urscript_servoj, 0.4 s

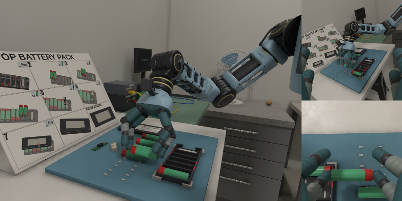R joints 40 12 -45 94 -129 78 -109, 508 62 76, 21 57 -79, 94 -34 1, 56, tips 19 -37 131, 19 36 131, -19 39 131, -19 -39 131. L joints 46 127 -74 119 16 77 135, 312 329 289, 34 -94 -7, -91 -32 -26, 112, tips 19 66 131, 19 -66 131, -19 -66 131, -19 66 131. Torso joints 705. Base. Camera 474 488 276, 5 -97 -22, -100 -6 4
servoj([0.7051, 0.2151, -0.7813, 1.6471, -2.2540, 1.3566, -1.9036]) # right
rq_move(127) # right
set_thumb([0.019, -0.037, 0.131]) # right
set_index([0.019, 0.036, 0.131]) # right
set_middle([-0.019, 0.039, 0.131]) # right
set_ring([-0.019, -0.039, 0.131]) # right
servoj([0.8031, 2.2216, -1.2866, 2.0837, 0.2857, 1.3459, 2.3597]) # left
rq_move(0) # left
set_thumb([0.019, 0.066, 0.131]) # left
set_index([0.019, -0.066, 0.131]) # left
set_middle([-0.019, -0.066, 0.131]) # left
set_ring([-0.019, 0.066, 0.131]) # left
set_torso([0.705])
set_base([0.000, 0.000, 0.0000])

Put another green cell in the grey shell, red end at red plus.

servoj([0.5938, 0.2602, -0.8675, 1.8888, -2.3583, 1.4150, -1.7381]) # right
rq_move(126) # right
set_middle([-0.019, 0.032, 0.131]) # right
set_ring([-0.019, -0.032, 0.130]) # right
servoj([0.8026, 2.2203, -1.2852, 2.0833, 0.2859, 1.3438, 2.3607]) # left
set_base([0.000, 0.000, -0.0001])
